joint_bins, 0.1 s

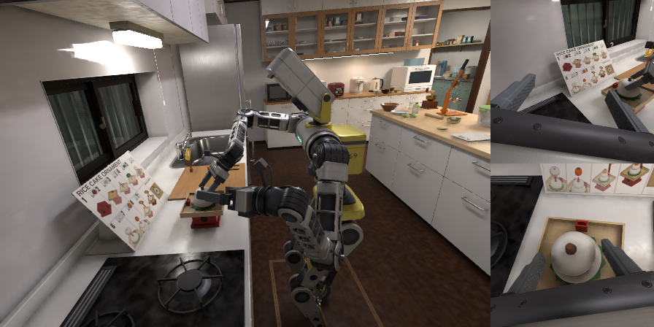R joints 100 10 -106 98 -128 60 81, 519 80 148, 65 28 -70, 40 -92 1, 88. L joints 10 34 54 119 -89 83 -48, 400 413 316, 88 -46 -7, -45 -81 -37, 110. Torso joints 415. Base. Camera 285 965 622, 6 -92 -38, -100 -3 -7

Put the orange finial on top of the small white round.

133 137 131 142 131 133 129 203 128 128 128 128 128 128 128 255 128 128 128 128
